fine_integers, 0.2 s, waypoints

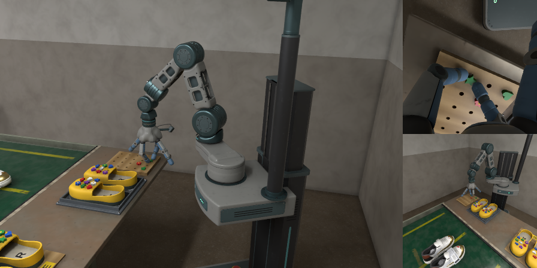R 303 -339 18, 0 0 -100, 74 67 0, 17, tips 0 -17 158, 118 0 144, 0 18 157, -120 0 142. Base. Camera 451 1114 722, -24 -90 -37, -97 25 2
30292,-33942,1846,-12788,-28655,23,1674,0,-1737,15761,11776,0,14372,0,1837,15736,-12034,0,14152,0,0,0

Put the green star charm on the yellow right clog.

30291,-33949,2136,-12790,-28657,25,205,0,-1498,15769,11912,0,14238,0,1557,15644,-12095,0,14116,0,0,-3
